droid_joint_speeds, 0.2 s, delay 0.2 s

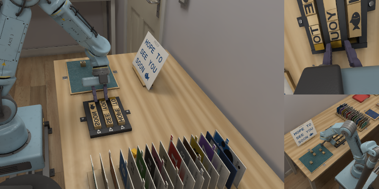R joints -22 19 -10 125 -50 57 114, 442 2 21, 1 -49 -87, -100 -2 0, 30. Torso joints 373. Camera 303 -829 632, 27 77 -58, 95 -30 5

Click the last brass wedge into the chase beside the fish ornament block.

[0.14, -0.11, -0.11, -0.23, 0.08, 0.39, -0.31, 0.58, 0.000]
